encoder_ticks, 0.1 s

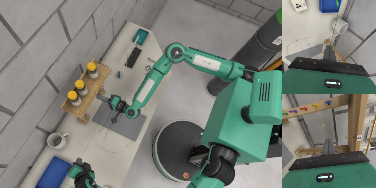R joints 98 -10 -120 79 -164 79 29, 727 168 1060, 99 4 -11, 11 0 99, 0. L joints 29 66 -10 96 -95 73 -85, 635 496 1058, 57 -37 -74, 80 3 60, 0. Torso joints 656. Base. Camera 425 449 2044, 10 -38 -92, -89 -45 9
3161,1936,680,2952,181,2952,2374,0,2383,2794,1936,3141,970,2876,1085,0,656,0,0,2048

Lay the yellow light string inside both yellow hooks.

3161,1936,680,2952,181,2952,2375,3,2383,2794,1936,3141,970,2876,1085,3,656,0,0,2048
